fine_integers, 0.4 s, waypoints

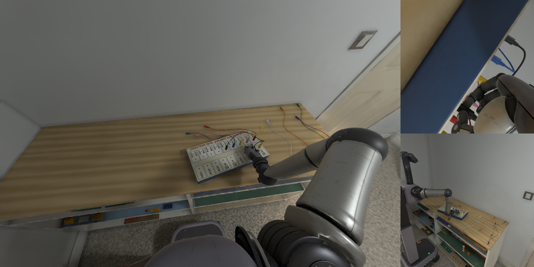R 464 -348 58, 70 -62 -35, 66 75 0, 1, tips 14 29 90, 15 47 91, 5 38 53, -8 36 47. Base. Head -8 52. Camera 123 -11 674, 61 -9 -79, -14 -99 0
46421,-34830,5772,7003,18327,-4785,104,1412,2857,8977,1550,4664,9150,535,3776,5313,-820,3650,4658,0,0,0,-1399,9091

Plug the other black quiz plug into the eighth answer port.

44713,-33044,6786,6994,18390,-4823,593,1416,2439,8961,1543,5005,9104,533,3733,5340,-818,3653,4650,-4,-10,-2,-1403,9091
